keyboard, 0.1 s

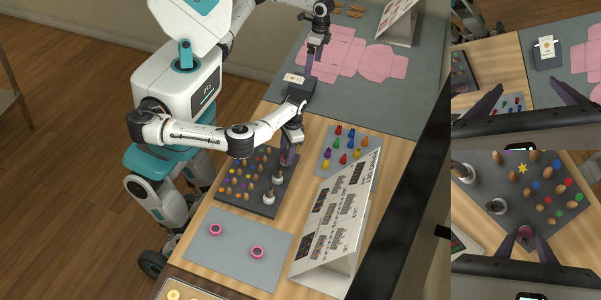R 254 1172 1124, 0 100 0, -28 0 96, 49. L 375 990 1461, 0 100 0, 44 0 90, 128. Base. Camera 1223, 1 71 70, 100 -2 0

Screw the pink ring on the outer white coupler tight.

R> q2
